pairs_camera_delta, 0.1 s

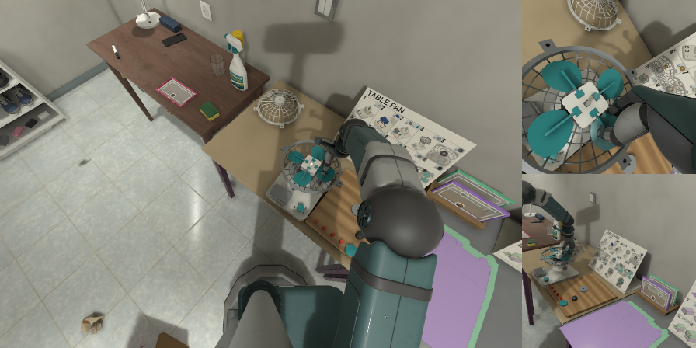R 240 -12 804, -22 80 56, 32 -48 81, 7, tips 15 33 124, 21 57 125, 5 52 125. Base. Head 90 65. Camera 884, 0 -42 -91

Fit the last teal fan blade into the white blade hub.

position x=+0 y=+0 z=+0 grip=+8 thumb thumb_x=+0 thumb_y=-5 thumb_z=+0 index index_x=+0 index_y=+5 index_z=+0 middle middle_x=+0 middle_y=+5 middle_z=+0 | base forward=+0 left=+0 turn_left=+0.0
